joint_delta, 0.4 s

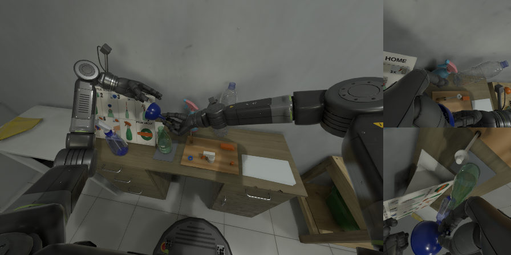R joints 103 15 -119 93 13 9 -101, 481 172 249, 9 98 20, 5 19 -98, 4, tips 15 35 125, 23 52 126, 6 56 126, -10 43 56, -22 42 51. L joints 53 32 -3 81 85 -100 54, 530 227 313, -32 -89 -34, -87 14 47, 96, tips 15 10 124, 23 -99 126, 7 -104 126, -10 -40 66, -21 -39 59. Torso joints 272. Base. Head 7 44. Camera 104 12 611, 68 9 -73, 12 -99 -1

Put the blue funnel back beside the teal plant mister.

R484535515570517433517496t500509497i499497499m500494498r500500500l500500500 L502543465654390548436501t500500501i500496499m500500500r500500500l500500500
